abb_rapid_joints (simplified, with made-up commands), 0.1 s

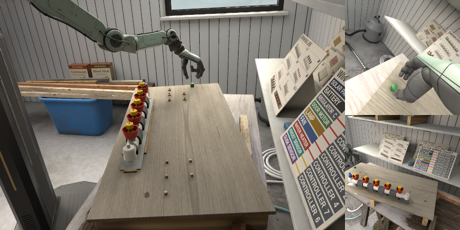R joints -27 43 46 -23 -60 41, 779 301 790, -1 0 -100, 99 -12 -1, 41, tips 19 26 149, 30 86 150, 9 86 150, -14 48 79. Torso joints 619. Base. Camera 346 -1098 1264, 19 88 -44, 97 -24 -7
MoveAbsJ [-27.3,43.0,46.3,-22.9,-59.6,40.5], v10, fine, tool0;
g_MoveTo 40.8;
Set_thumb [19.4,26.2,148.6];
Set_index [30.4,85.9,150.1];
Set_middle [8.5,86.3,149.5];
Set_ring [-13.6,48.2,79.3];
Set_torso [619.5];
Set_base [0.0,0.0,0.0];

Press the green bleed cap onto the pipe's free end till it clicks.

MoveAbsJ [-27.3,43.3,45.7,-22.9,-59.3,40.6], v30, fine, tool0;
g_MoveTo 41.0;
Set_thumb [19.5,26.0,148.7];
Set_ring [-13.6,48.1,78.7];
